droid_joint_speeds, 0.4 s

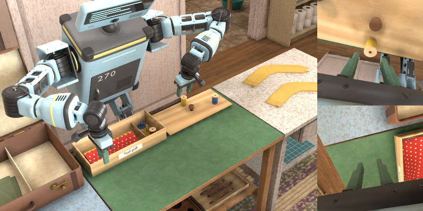R joints 129 52 -101 97 -82 88 -46, 524 -304 983, 1 0 -100, -100 0 -1, 30. L joints 127 66 -117 140 96 -81 70, 270 270 891, -28 0 -96, -1 -100 0, 49. Torso joints 418. Base. Camera 1588 -725 2047, -68 43 -60, 57 82 -5

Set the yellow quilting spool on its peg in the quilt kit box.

[0.00, 0.00, 0.00, 0.00, 0.00, 0.00, 0.00, 0.72, -0.18, -0.04, -0.08, -0.06, -0.21, 0.12, 0.00, 0.58, 0.000, 0.000, 0.000, 0.000]
